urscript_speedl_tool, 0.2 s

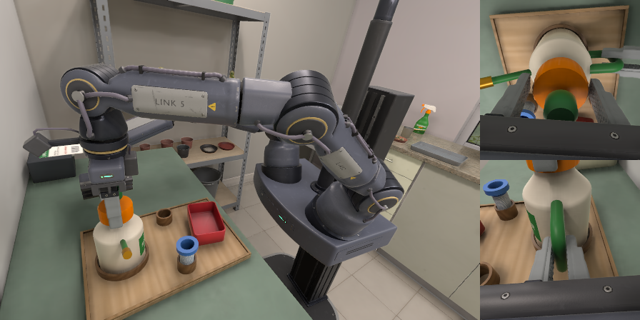R -243 393 413, 51 37 -77, -83 0 -55, 13. L -201 314 348, 0 100 0, -42 0 91, 67. Base. Camera 471, 6 46 89, 99 -13 0

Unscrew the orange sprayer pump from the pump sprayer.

speedl(in_tool([0.000, 0.000, 0.000, 0.00, 0.00, 0.00]), a=5) # right
rq_move(239) # right
speedl(in_tool([0.000, 0.000, 0.000, 0.00, 0.00, 0.00]), a=5) # left
rq_move(134) # left
set_base([0.000, 0.000, 0.00])
